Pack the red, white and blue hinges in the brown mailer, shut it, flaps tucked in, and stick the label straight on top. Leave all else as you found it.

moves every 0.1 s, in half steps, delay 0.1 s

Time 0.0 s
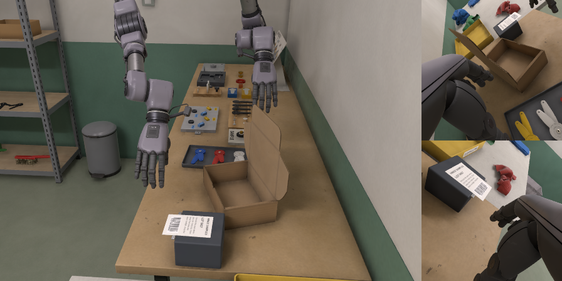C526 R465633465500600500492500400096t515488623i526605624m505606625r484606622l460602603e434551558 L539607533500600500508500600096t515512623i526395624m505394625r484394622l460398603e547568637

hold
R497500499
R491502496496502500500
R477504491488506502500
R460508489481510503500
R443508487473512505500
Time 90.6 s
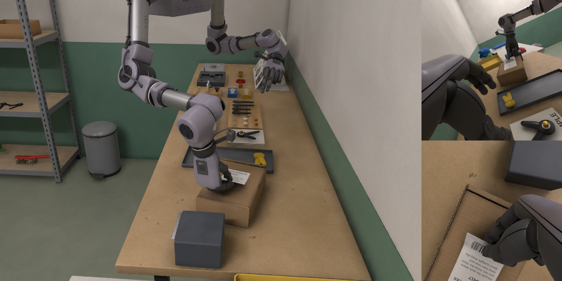C526 R512640464550564558479575437000t515542624i521553626m505552625r488542556l472539551e443582518 L554615596471587459502543590065t515493624i524413626m505413625r489460566l473462560e509588689

R506492512464500514500
R506492511466500513500
R504496507478500509500
hold
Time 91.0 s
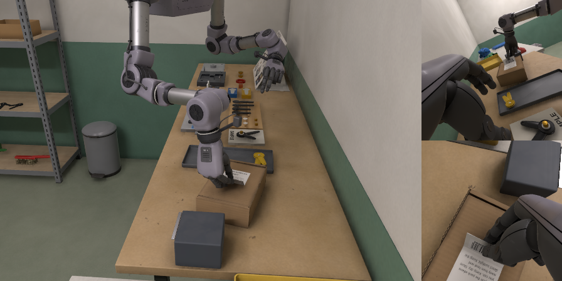C526 R513639465544581540473554420000t515542624i521553626m505552625r488542556l472539551e443587529 L554615596471587459502543590065t515493624i524413626m505413625r489460566l473462560e509588689

hold
hold
R503500505485500506500t502510496i499493497m500495497r500501499l500501500
R504500512471500513500t501504499i500498499m500498499r500501500
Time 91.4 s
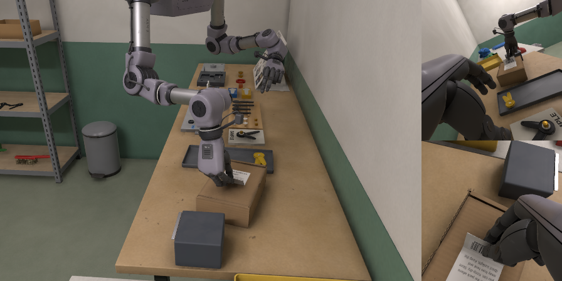C526 R513639466542583536472550418000t515542624i521553626m505552625r488542556l472539551e444588531 L554615596471587459502543590065t515493624i524413626m505413625r489460566l473462560e509588689

R507502517465500516500t500499500i500501500m500501500r500499500l500499500
R505504513465500516500r500499501l500499500
R503506510464500517500t500499500i500501500m500501500
R504510512464500517500t500499500i500501500m500501500
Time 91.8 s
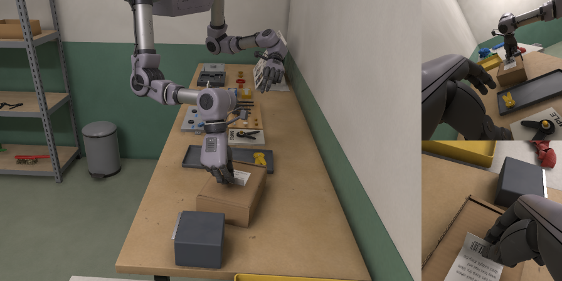C526 R514639467534593517469528409000t515540625i521553626m505553626r488542556l472539551e448592542 L554615596471587459502543590065t515493624i524413626m505413625r489460566l473462560e509588689

R505514513464502517500t500497500i500503500m500503500
R505516513464502517500t500493500i501507500m500506500r500499502l500499502
R504514512465500516500t500489499i501511499m500509500r500499505l500499505
R503514510467500515500t500485499i501514498m500511500r500498506l500498505
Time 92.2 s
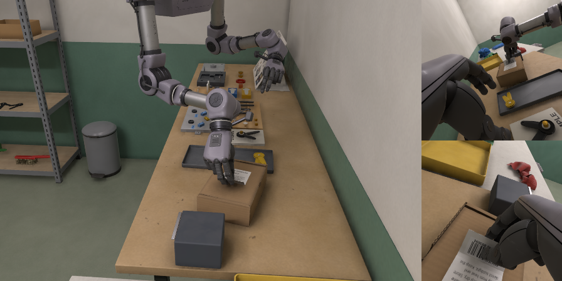C526 R514641468523597492466500406005t515537625i521558626m505556625r488541557l473539551e452594553 L554615596471587459502543590065t515493624i524413626m505413625r489460566l473462560e509588689

R501510506478500509500t500490499i501513498r500499506l500499505
Rt500495501i501510499r500500504l500500504
R499504498498500501500t499494502r500500503
Rt499495502i501509501m500499500
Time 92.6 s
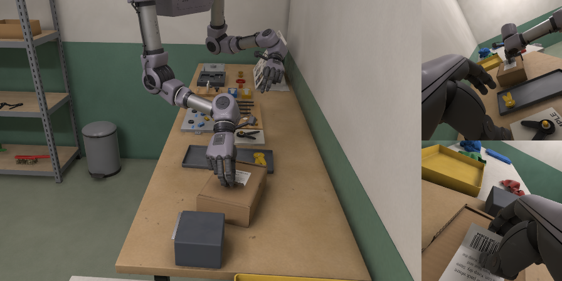C526 R514642469517596476467483407022t516531622i522569623m505567625r489540564l473537558e454594559 L554615596471587459502543590065t515493624i524413626m505413625r489460566l473462560e509588689

Rt499501500i500502501m500496498r500501500
Rt499503499i500500501m500495498r500501498l500500498
R498504496t499496501i500502501m500502500r500500499l500500499
R497502495t499485502i501508501m500514502r500499500
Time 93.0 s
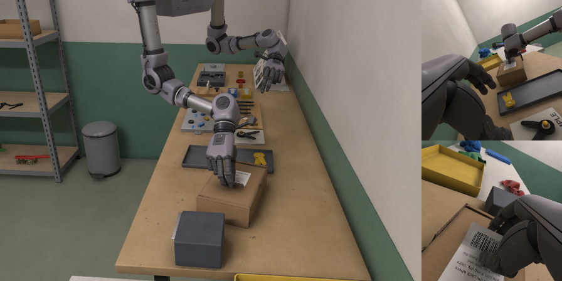C526 R514642469516596476467482407021t516532623i523572624m505564624r489541565l473538559e454594559 L554615596471587459502543590065t515493624i524413626m505413625r489460566l473462560e509588689

R497502495t499476502i501513501m500521501r500499502l500500502
R496502493t499474501m500517500
R497504495t499476500
R496506497t498479500
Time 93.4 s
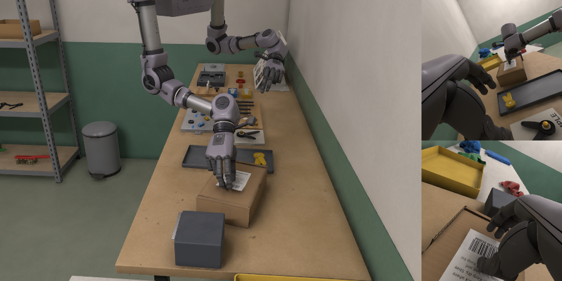C526 R514641467516596476467482407047t516521624i524583626m505582625r489540566l473538559e454594558 L554615596471587459502543590065t515493624i524413626m505413625r489460566l473462560e509588689

R496508497t498481500m500501500
R495508498t498483499
R496510500t498485499
R496510500
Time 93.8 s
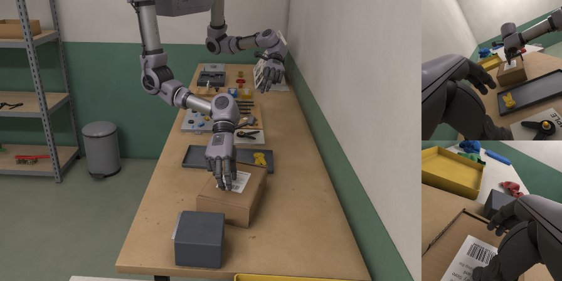C526 R513641466517596476467482407061t516509624i524585626m505585625r489540566l473538560e454594556 L554615596471587459502543590065t515493624i524413626m505413625r489460566l473462560e509588689

R496510500
R496510500t497492499
R496508500t497494499
R496508500t497496500
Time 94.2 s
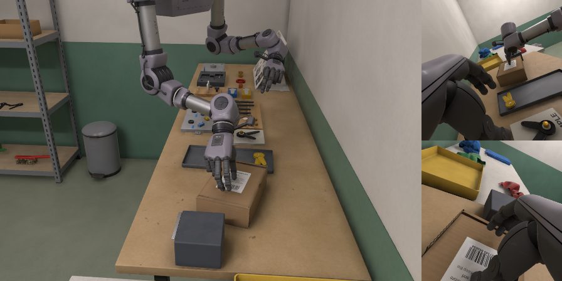C526 R513641464517596476467483407068t516502624i524585626m505585625r489540566l473538560e453594555 L554615596471587459502543590065t515493624i524413626m505413625r489460566l473462560e509588689

R496508500t497498500
Rt497500500
Rt497501500
Rt496503500
R497506504t496504500
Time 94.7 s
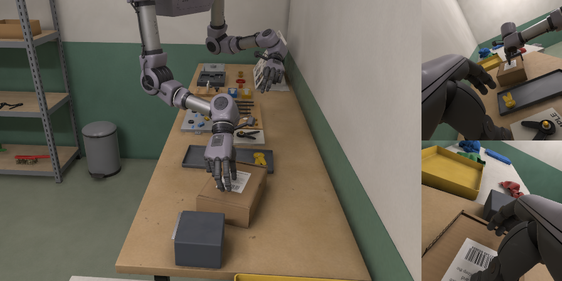C526 R513641464517596477467483407068t516502624i524585626m505585625r489540566l473538560e453594555 L554615596471587459502543590065t515493624i524413626m505413625r489460566l473462560e509588689

R497490508501500502500t496505500
R501476515504500500500t497506500
R512478532509500495500t500504500
R522496547512500494500t503502500
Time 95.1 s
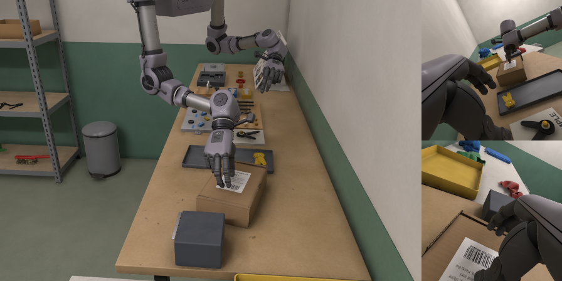C526 R513638466517596478467485407063t512507624i524585626m505585625r489540566l473538560e453594556 L554615596471587459502543590065t515493624i524413626m505413625r489460566l473462560e509588689

R519514544512500496500
R511522526508500498500
R505524509
R501520502
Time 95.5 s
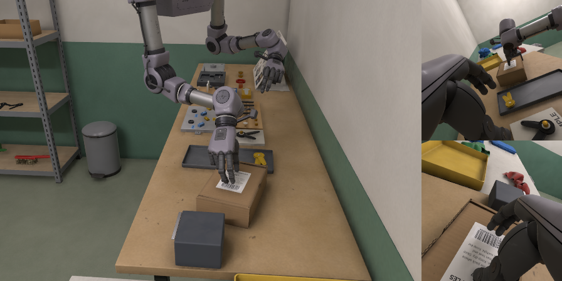C526 R516640474519597485466492406062t515508624i524585626m505585625r489540566l473538560e455594561 L554615596471587459502543590065t515493624i524413626m505413625r489460566l473462560e509588689

R500512500
hold
R498508501504500498500
R498510501508500498500
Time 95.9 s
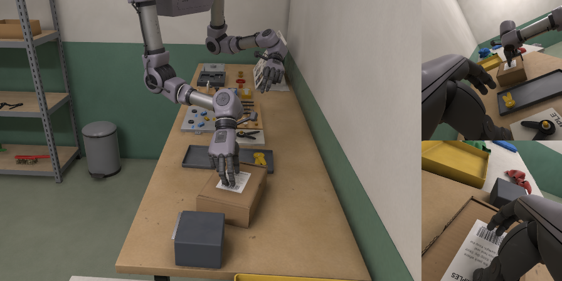C526 R516642474520597486467493406062t515507624i524585626m505585625r489540566l473538560e455594561 L554615596471587459502543590065t515493624i524413626m505413625r489460566l473462560e509588689

R497508499510500497500t501501501
R497504499512502496500
R498504501m500501501
hold
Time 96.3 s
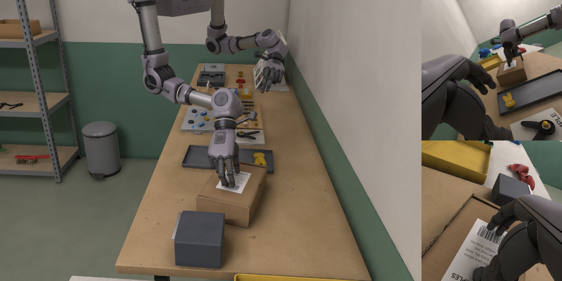C526 R516642474522597492466500406061t515509625i524585626m505585624r489540566l473538560e455594559 L554615596471587459502543590065t515493624i524413626m505413625r489460566l473462560e509588689

hold
R499482503498500501500
R501454502496498502500m500501502
R503426501495498503500m500500501
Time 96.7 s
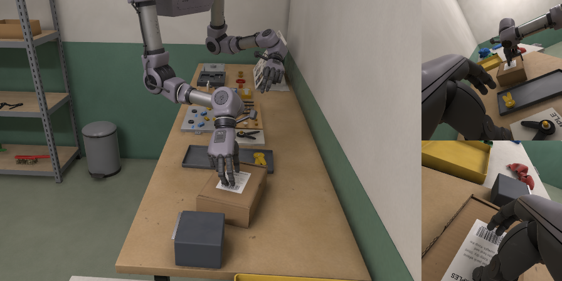C526 R516639474522597491466499406062t516509625i524585626m505586625r489540566l473538560e455594558 L554615596471587459502543590065t515493624i524413626m505413625r489460566l473462560e509588689

R504416498496500502500
R502416499m500499499
R502426499
R502438499
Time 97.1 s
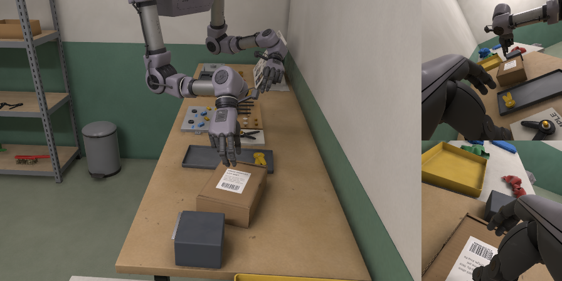C526 R517623474521597489466497406061t516509625i524585626m505585626r489540566l473538560e457594559 L554615596471587459502543590065t515493624i524413626m505413625r489460566l473462560e509588689

R502454499
R501476502
hold
R500500500
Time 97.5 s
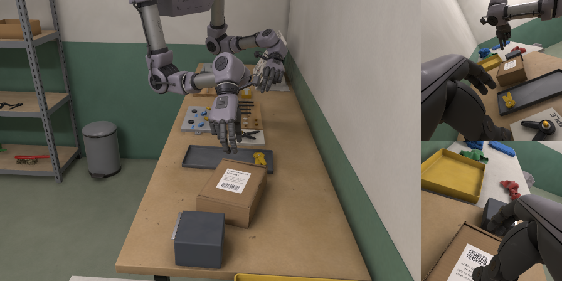C526 R517615474521597489466497406061t516509625i524585626m505585625r489540566l473538560e460594558 L554615596471587459502543590065t515493624i524413626m505413625r489460566l473462560e509588689

hold
hold
hold
hold
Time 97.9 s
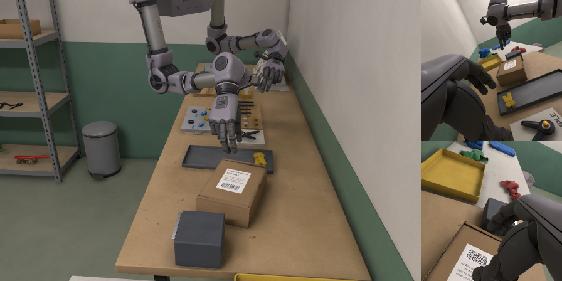C526 R517615474521597489466497406061t516509625i524585626m505585625r489540566l473538560e460594558 L554615596471587459502543590065t515493624i524413626m505413625r489460566l473462560e509588689

hold
hold
hold
hold
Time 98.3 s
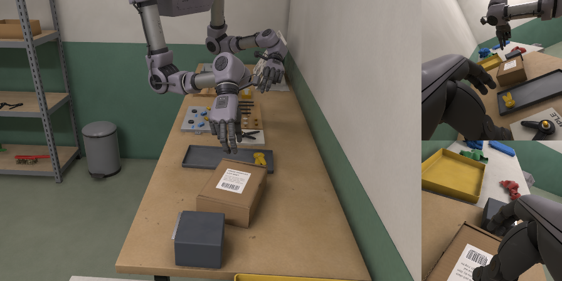C526 R517615474521597489466497406061t516509625i524585626m505585625r489540566l473538560e460594558 L554615596471587459502543590065t515493624i524413626m505413625r489460566l473462560e509588689

hold
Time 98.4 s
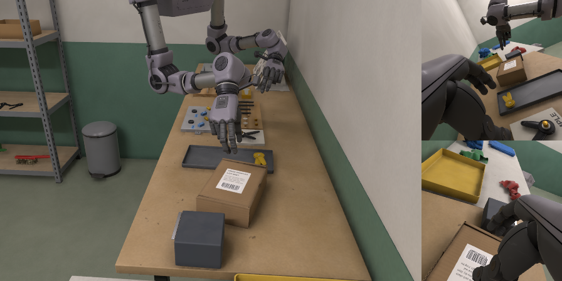C526 R517615474521597489466497406061t516509625i524585626m505585625r489540566l473538560e460594558 L554615596471587459502543590065t515493624i524413626m505413625r489460566l473462560e509588689

hold
hold
hold
hold
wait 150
done
